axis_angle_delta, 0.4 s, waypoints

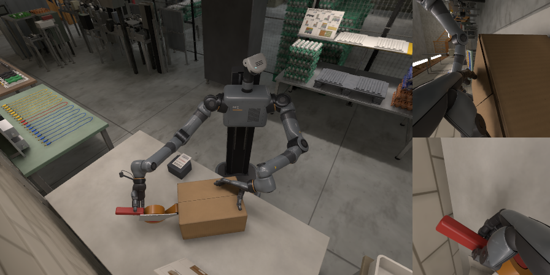R 715 -576 168, 97 25 -6, 0 -23 -97, 17, tips 18 31 123, 25 63 124, 6 66 125, -15 69 121. L 630 -119 180, 48 -63 -62, 76 65 -7, 96, tips 17 37 106, 32 -130 106, 6 -131 107, -20 -131 104. Base. Camera 1221 -153 1154, -73 -7 -68, -6 100 -4

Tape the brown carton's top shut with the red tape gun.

right position: 0.4 -0.5 0.4; rotation: 0.89 0.26 0.37 1.3; gripper: 0.2; thumb: 0.8 2.7 -1.0; index: -0.1 -1.5 -0.5; middle: 0.0 -1.3 -0.5; ring: 0.0 -0.3 0.0
left position: 0.0 0.3 -1.9; rotation: 0.58 0.46 0.67 0.6; thumb: 1.3 0.1 0.0; index: 0.0 0.2 0.2; middle: 0.0 0.1 0.1
base: 0.0 0.0 0.1
